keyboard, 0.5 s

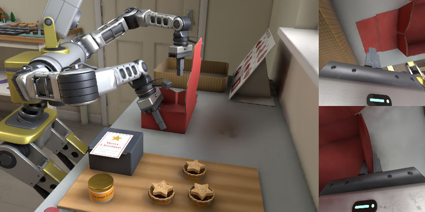R 23 456 880, 44 89 -12, -25 0 -97, 9. L 99 372 1217, 1 100 -7, -65 -4 -76, 0. Base. Camera 480, 1 40 92, 100 -2 0

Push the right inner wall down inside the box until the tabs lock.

R> a20 s20 x9 L> d1 f60 w22 i2 q23 j2
